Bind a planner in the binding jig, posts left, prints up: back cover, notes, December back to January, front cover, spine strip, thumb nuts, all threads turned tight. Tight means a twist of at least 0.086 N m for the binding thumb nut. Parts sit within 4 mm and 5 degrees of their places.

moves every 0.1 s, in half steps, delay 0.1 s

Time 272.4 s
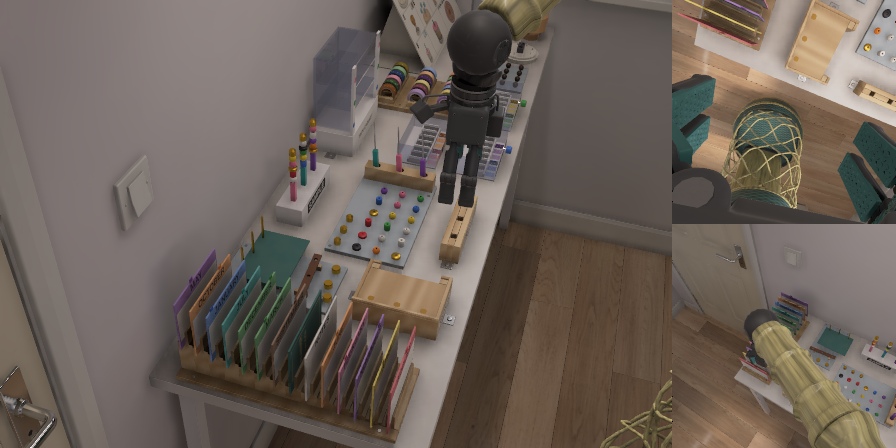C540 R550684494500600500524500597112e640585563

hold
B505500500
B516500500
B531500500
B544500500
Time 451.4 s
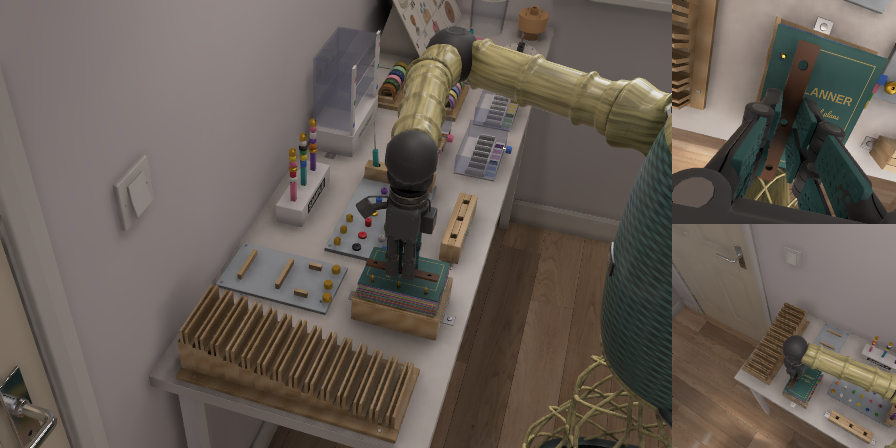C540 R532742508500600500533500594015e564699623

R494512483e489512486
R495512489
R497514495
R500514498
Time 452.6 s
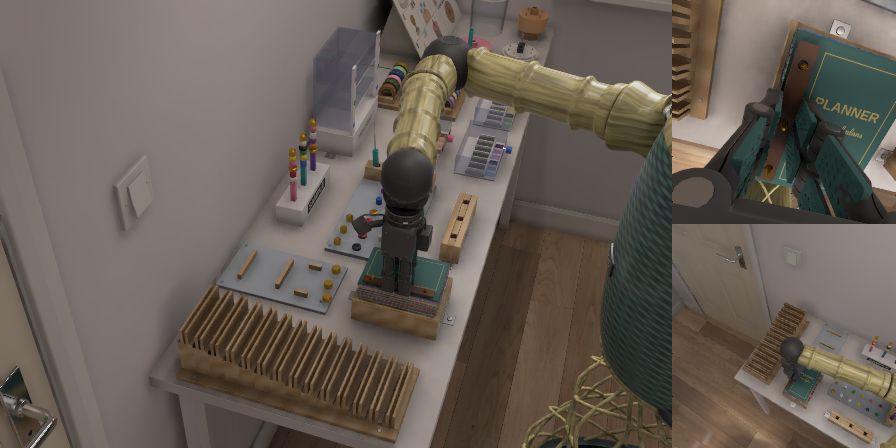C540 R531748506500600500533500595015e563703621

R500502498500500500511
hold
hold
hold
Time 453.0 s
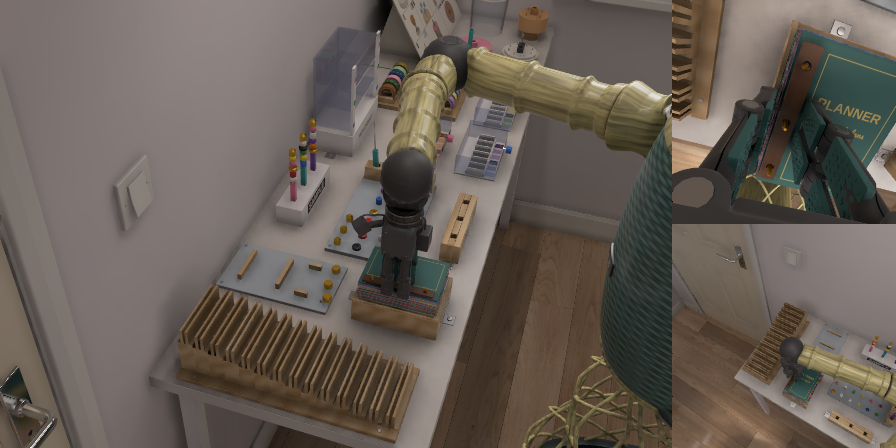C540 R531748505500600500533500595026e563703621

R500500502
R500484502500498500500
R495470507500490500508e503484505
R480466523500460500500e512486516
R468474540500432500500e519490522
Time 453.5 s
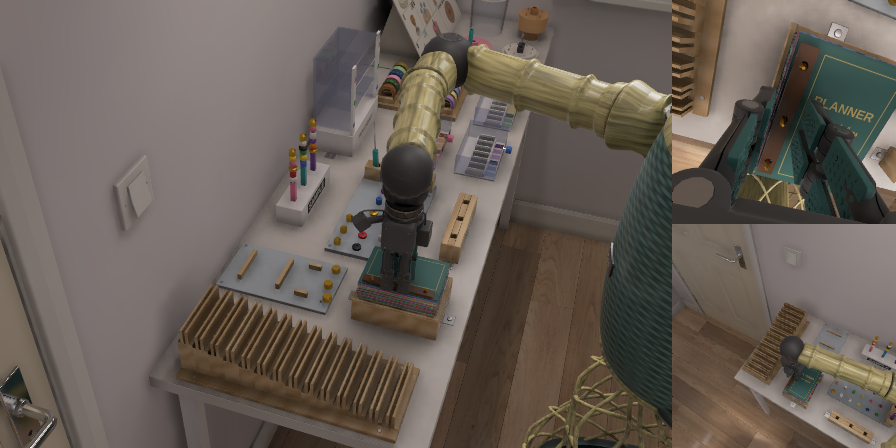C540 R530744507500600500526500597034e564700622

R462480549500418500500e525494529
R458482550500414500500e525492529
R459484548500414500500e522492524
R459486548500416500500e519496520
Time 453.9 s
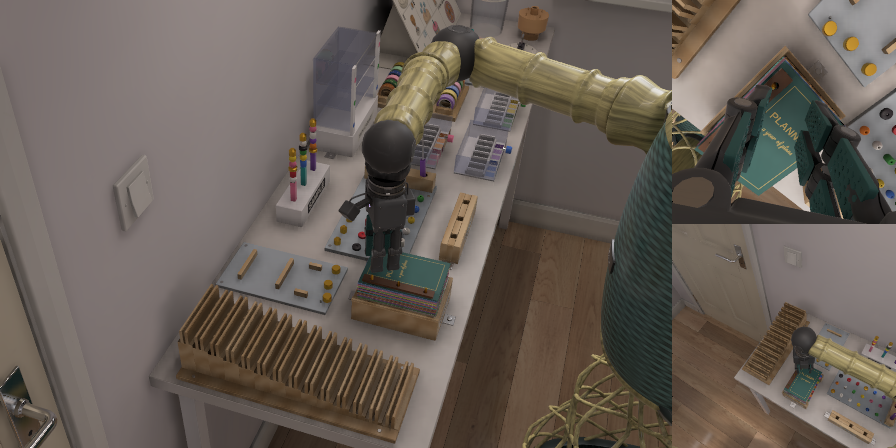C540 R522740517500600500466500594034e569699628

R460486550500414500500e519492520
R463492547500412502500e518496518
R466498540500412502500e516500515
R471514535500412500500e513508512
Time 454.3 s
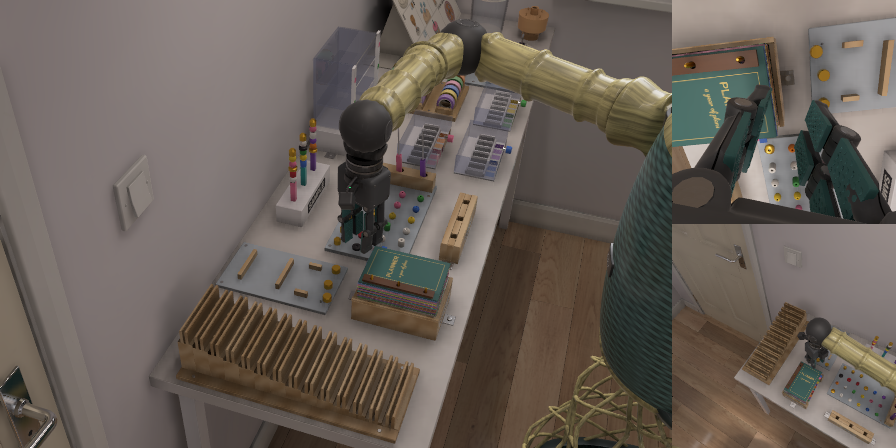C540 R513738528500600500417500555034e573698632

R474528530500408500500e510512508
R479540525500406502500e510518508
R485552518500406502500e510522508
R490564512500404502500e510528506
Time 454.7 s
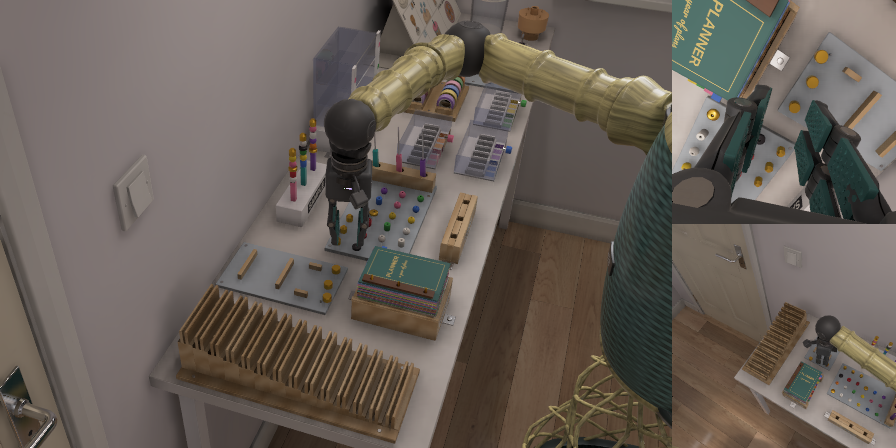C540 R508744534500600500401500490034e575702634

R492566510500410500500e507530503
R493560508500420500500e507528503
R497546505500440502500e504516501
R498530502500462502500e505510503
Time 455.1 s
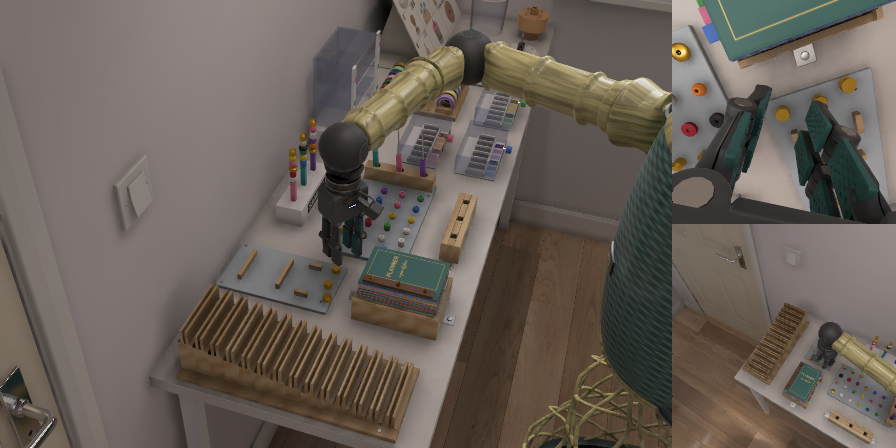C540 R506758536500600500426500433034e576707634

R500512500500482500500
R500502500500494500500
hold
hold
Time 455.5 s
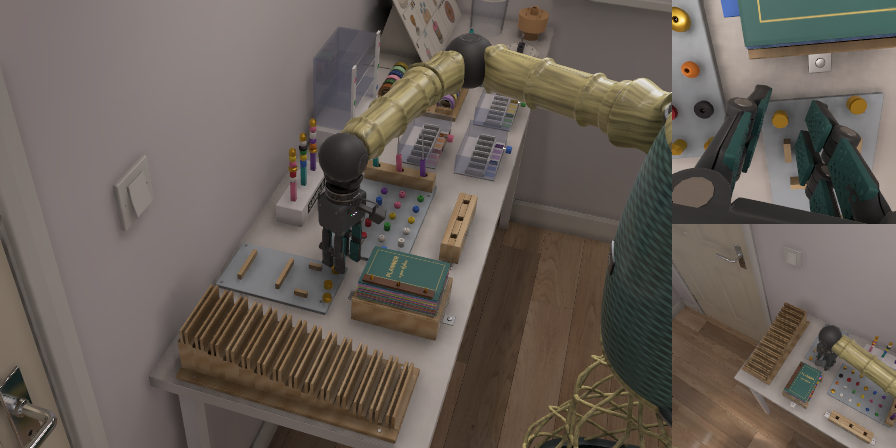C540 R506760537500600500435500424034e576708634

R502514500500500500490
R502530500
R502536500e502520498
R500530498e504522501
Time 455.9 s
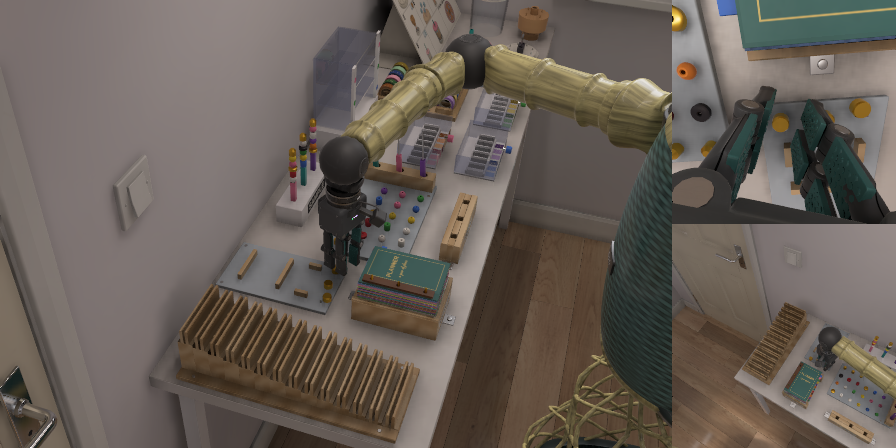C540 R506765537500600500435500424024e577710634

R500522498
R500512500
R500506500
hold
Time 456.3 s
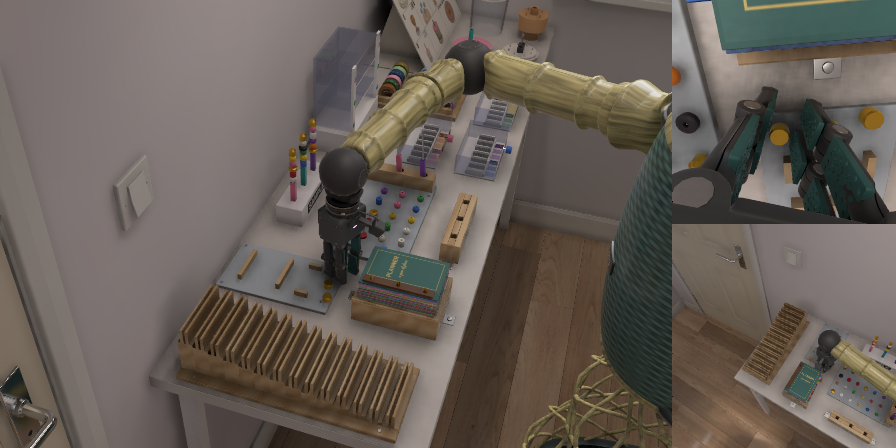C540 R506769537500600500435500424024e577712634

hold
R500498498498500500476
hold
R500500500500500500500
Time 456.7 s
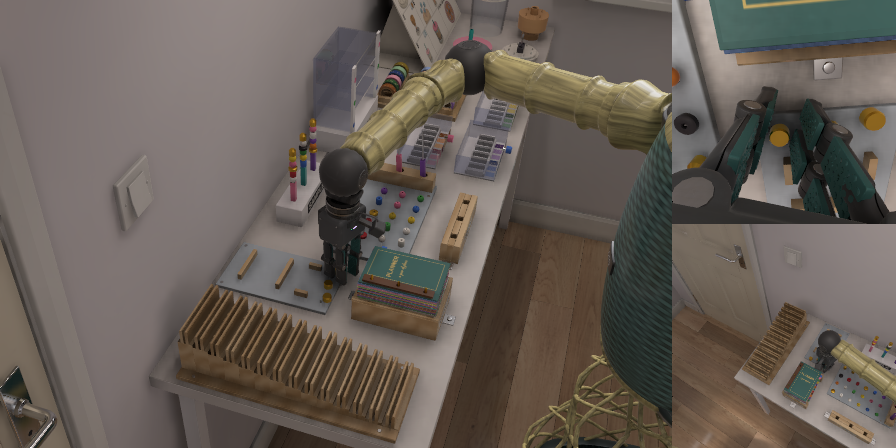C540 R506769537500600499435499424018e577712634

hold
hold
hold
R500486500
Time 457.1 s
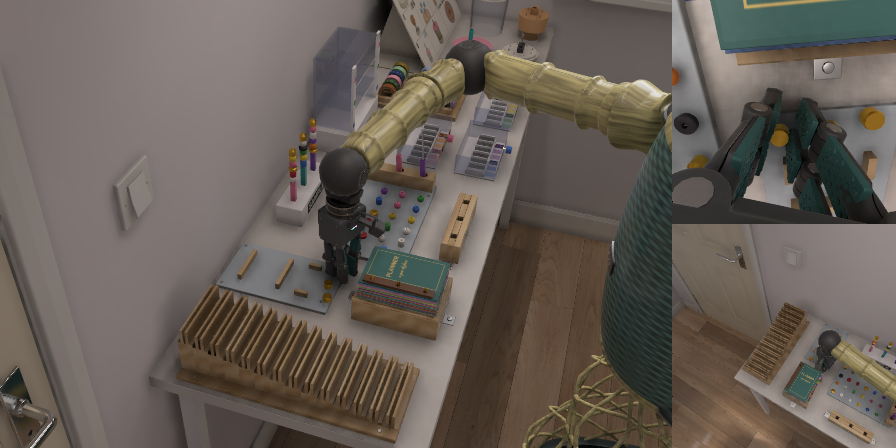C540 R506769537500600500435500424017e577712634

R502466500500496500500
R505438497500478500500e496472501
R508418492500458500500e494464499
R512406489500442500500e494454501
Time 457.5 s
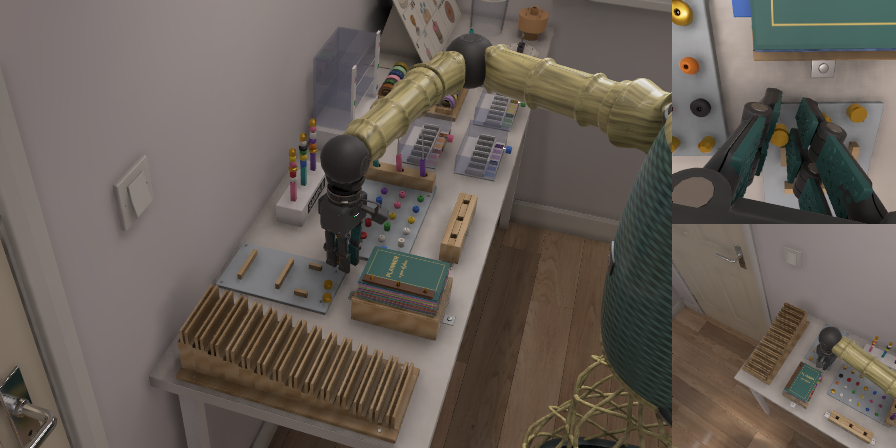C540 R507757536500600500448499415017e577706635

R515404486500430500500e491450496
R524416480500426500500e493458497
R535432474502426500500e490468492
R548456465502426498500e490480492
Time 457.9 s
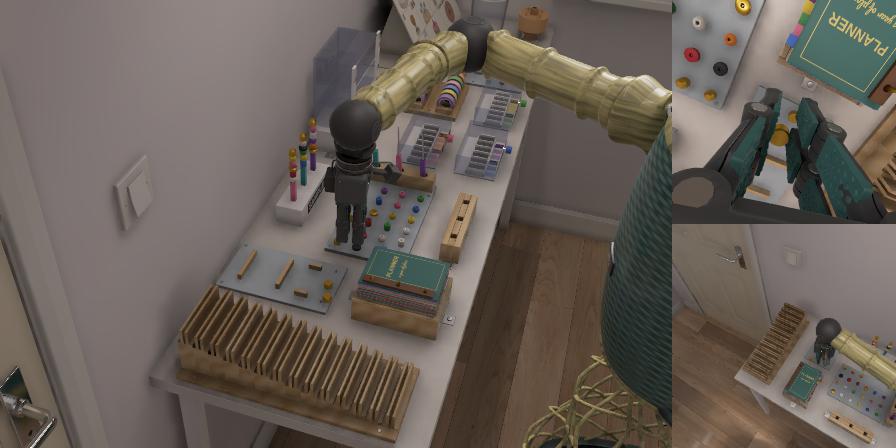C540 R513739532499600500499500400017e575697634

R556476455500426498500e490486492
R570498446500424498500e485502487
R577506442500424500500e484510483
R581512439500426500500e479512478
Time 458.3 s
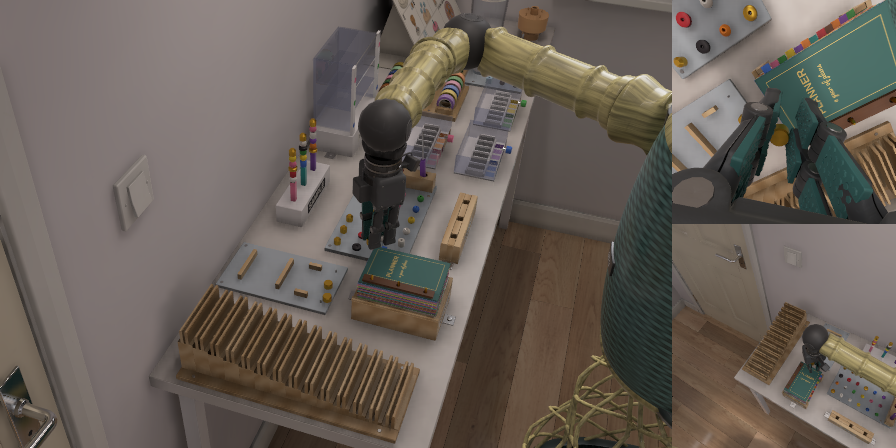C540 R527737521499600500552501415017e572697631

R578512438498428498500e476510475
R572516445500436498500e476516475
R558510456500446498500e479506478
R540504469500462498500e484502485
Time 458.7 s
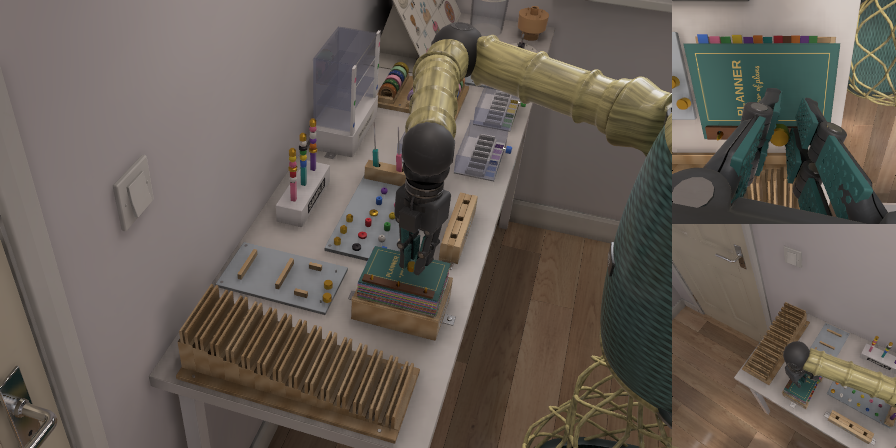C540 R542739510500600500586500449017e567698626

R526506480500478500500e489508488
R512502491500490500500e495504495
hold
hold
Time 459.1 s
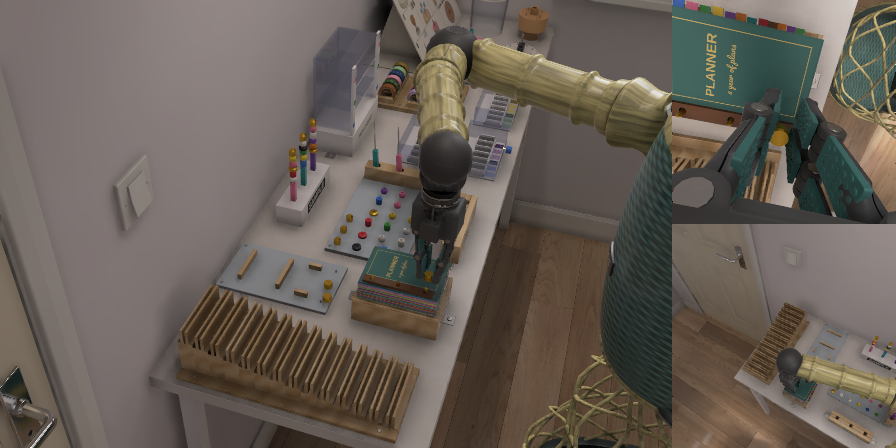C540 R545740507500600500591500459017e565698625

hold
hold
hold
R497502495
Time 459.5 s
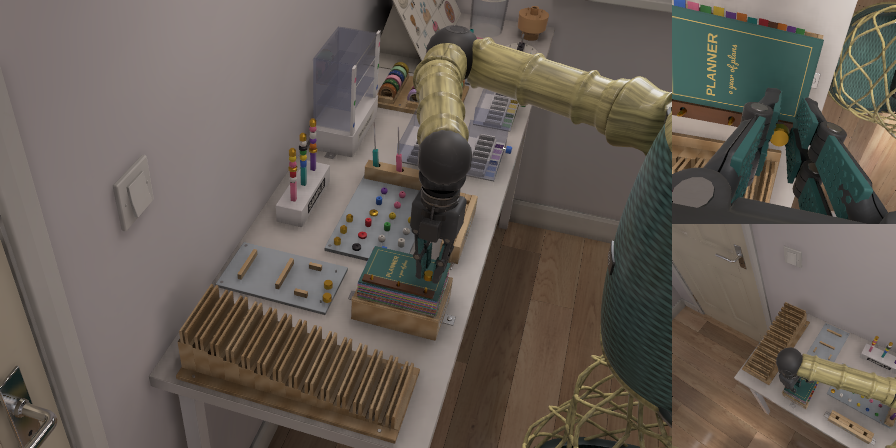C540 R545740507500600500591500458017e565699625

R496504491
R495508489
R495510489498500500500
R496512493
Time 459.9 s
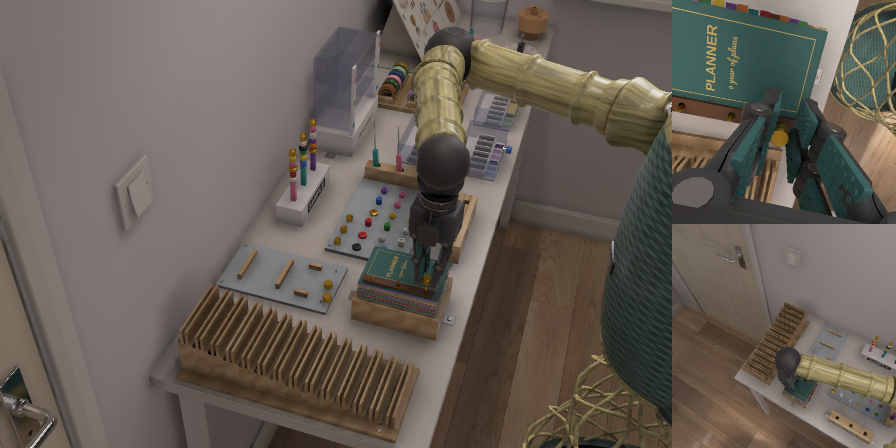C540 R544742505500600500591500458017e564699623

R499514496
R502514498
R502512500e502512502
R500508500e502512502
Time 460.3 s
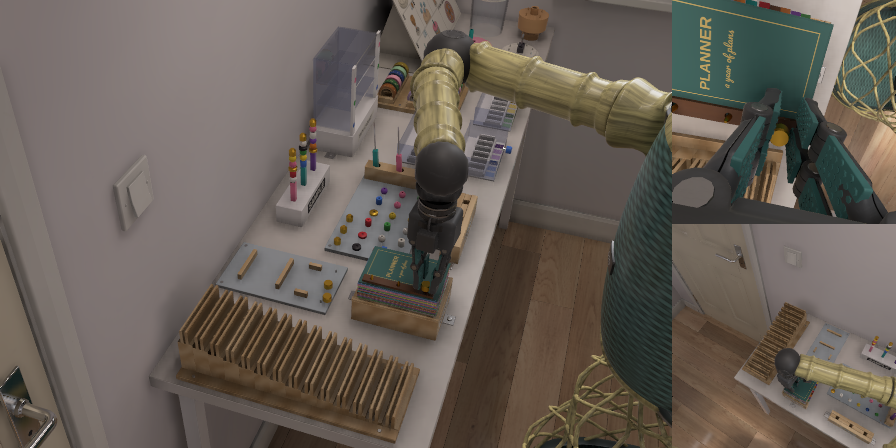C540 R544745505500600499591500458017e564701623

R500508498500504500500
R502504498500528500500
R505502495500556498500e497502497
R507502492500578498500e497506497
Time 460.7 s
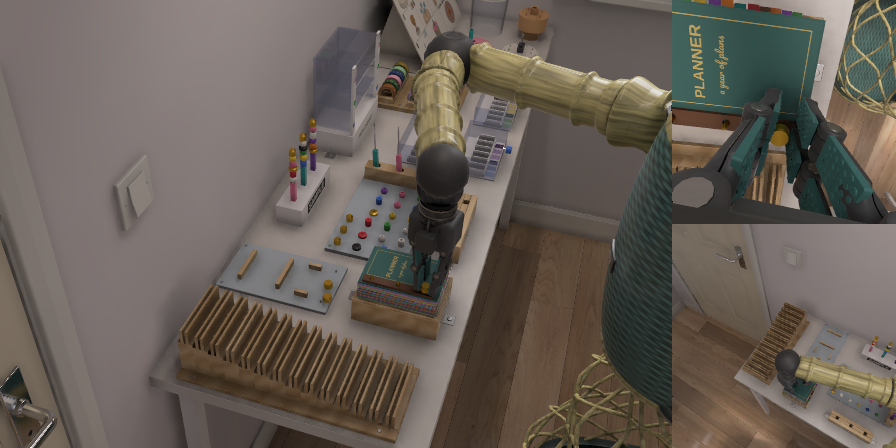C540 R545745504500600499580500441017e564701623

R506502490500592498500e494504493
R506504489500598498500e494500493
R504504489500600498500e494502493
R501504487500600498500e491500488
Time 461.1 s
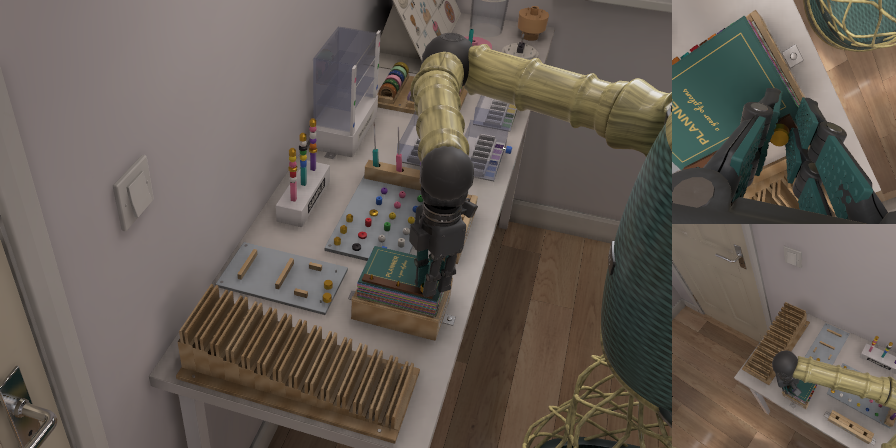C540 R546745502499600499523500403017e563701621

R499504488500602498500e491502488
R497504488500604498500e491502488
R495504489500604498500e494504491
R494504489500604498500e494506493
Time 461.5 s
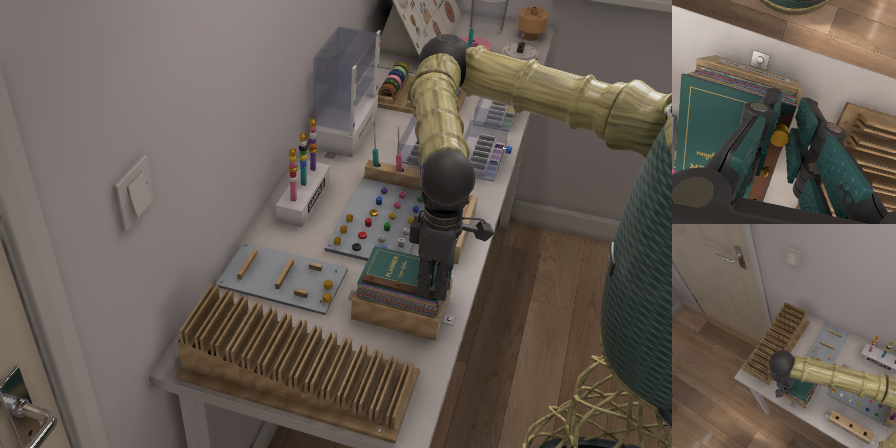C540 R546745500499600500449499414017e561701619

R492504492500604498500e494502491
R490504494500602498500e494502491
R491504496500604498500e497502495
R489504498500604498500e500502498
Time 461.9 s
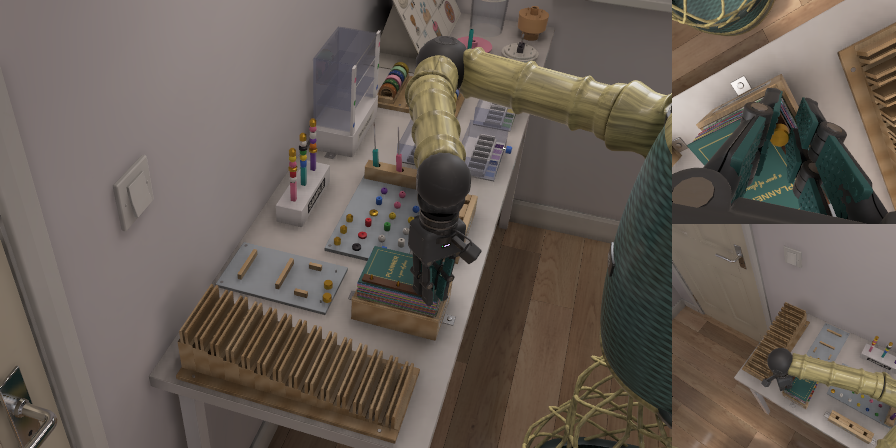C540 R544745498500600499404499474017e559701617

R490504500500604498500e499500496
R488504503502606498500e500504502
R489504505500608498500e502502500
R491504506500610500500e505502505
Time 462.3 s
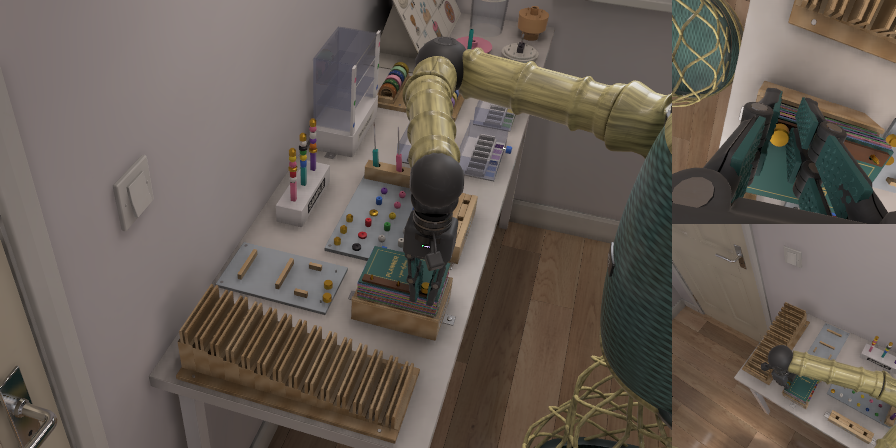C540 R541745499500600499413500550017e559701617

R492504508500608498500e505500503
R494504510500608498500e506500507
R496504511500606500500e508504510
R498504511500604500500e508504510
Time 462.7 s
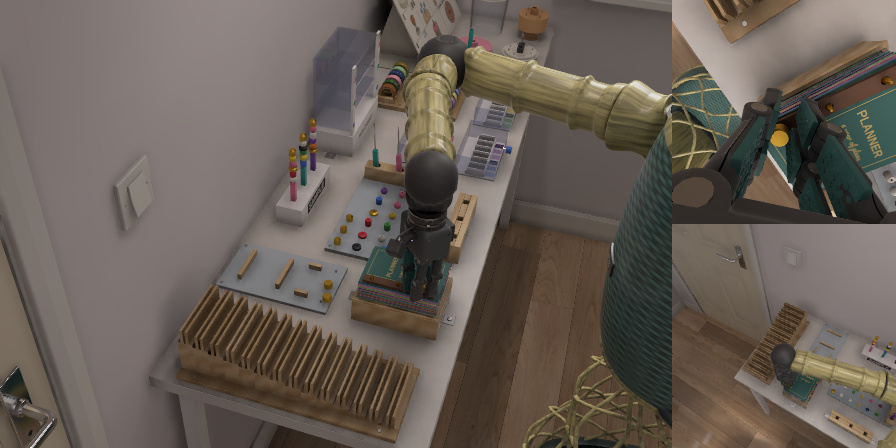C540 R540745501500600499476501597017e561701619

R500504510500604498500e508498507
R502504510500604498500e508500507
R504504509500604500500e508500507
R506504509502604500500e508506510
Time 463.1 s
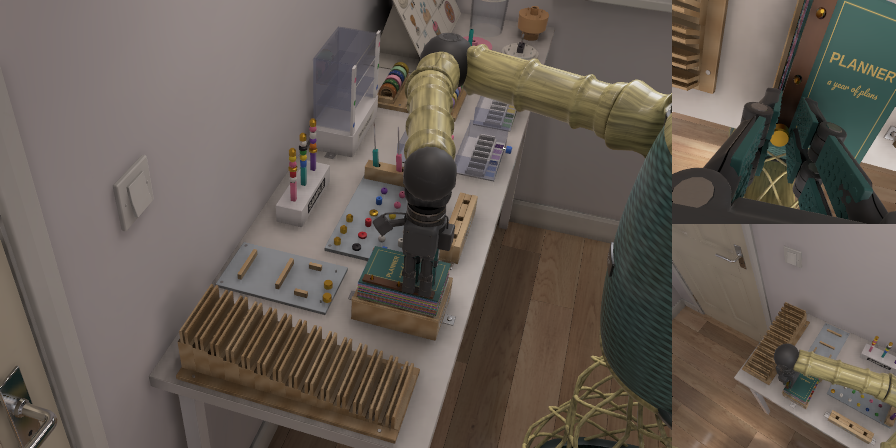C540 R540745503500600499551501586017e563701621

R508504507502602498500e505504505
R507504505500592498500e505498503
R507504503500578500500e503500503
R504504501502550500500
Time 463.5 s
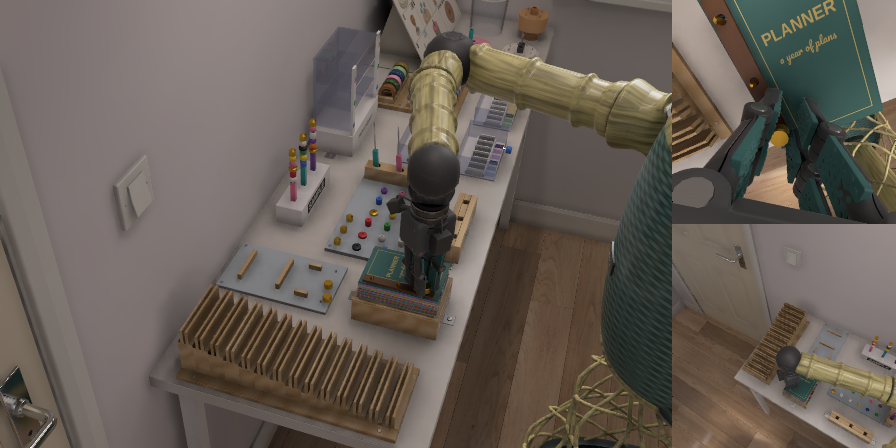C540 R542746505500600499594501535017e564701623

R502504500502520500500
R500504498500504500500
hold
R498504498500500500510
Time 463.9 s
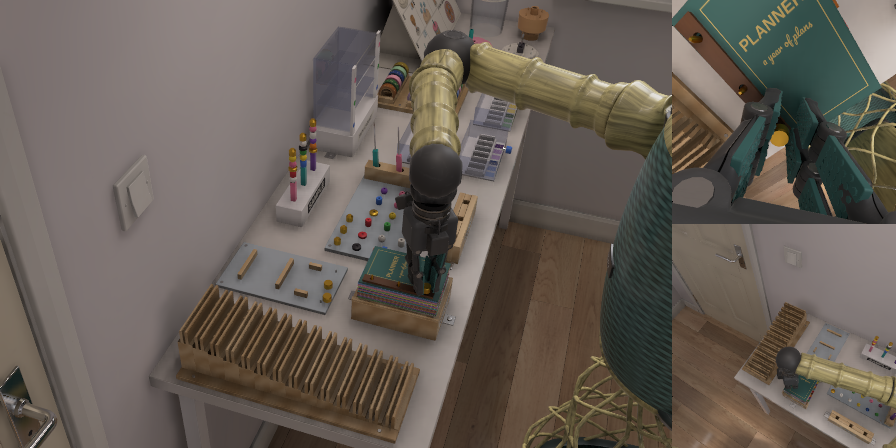C540 R542746505500600499596500526016e564701623

R498504498500500500507
hold
hold
R502498500500498500500
